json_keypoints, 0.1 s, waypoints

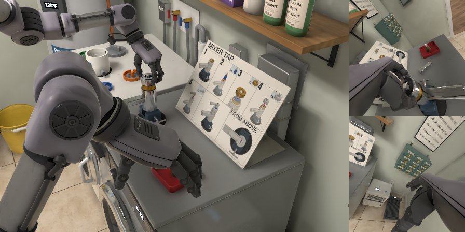R 457 -199 403, 0 0 -100, 100 0 0, 96, tips 15 -12 123, 26 105 124, 5 106 125, -16 106 122, -40 102 103. L 495 502 188, 1 0 -100, -70 71 0, 47, tips 14 -14 124, 23 -76 125, 5 -77 125, -12 -42 56, -28 -40 50. Base. Camera 430 -603 822, 12 80 -59, 99 -15 -1
{"right": {"points": [457.2, -199.1, 523.2, 399.1, -199.1, 403.2, 515.1, -199.1, 403.2], "thumb": [15.0, -12.0, 123.1], "index": [25.9, 105.4, 124.4], "middle": [5.0, 106.3, 125.3], "ring": [-16.1, 106.2, 121.7], "little": [-39.7, 102.0, 103.2]}, "left": {"points": [494.0, 501.3, 308.0, 471.4, 525.5, 187.9, 518.6, 477.9, 188.2], "thumb": [14.5, -14.1, 124.1], "index": [23.1, -75.6, 125.4], "middle": [5.0, -76.7, 125.1], "ring": [-11.7, -42.3, 56.0], "little": [-27.8, -40.3, 50.5]}, "base": [0.0, 0.0, 0.000]}

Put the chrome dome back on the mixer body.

{"right": {"points": [457.2, -199.1, 522.5, 399.3, -199.1, 402.5, 515.3, -199.1, 402.5]}, "left": {"points": [495.0, 501.7, 299.1, 476.6, 520.7, 179.1, 513.6, 483.4, 179.0], "thumb": [16.5, -40.8, 118.5], "index": [22.1, -61.9, 122.2], "middle": [5.0, -63.0, 121.1], "ring": [-11.6, -42.4, 55.9], "little": [-27.4, -39.6, 51.0]}, "base": [0.1, 0.1, 0.000]}
